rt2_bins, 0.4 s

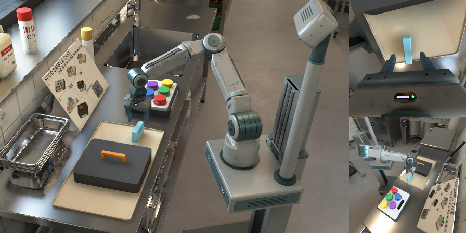R 447 -278 96, 0 0 -100, 86 -50 1, 67. Base. Camera 653 1225 1217, -20 -79 -58, -98 21 4

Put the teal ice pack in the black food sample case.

0 129 128 113 128 128 128 165 128 128 128
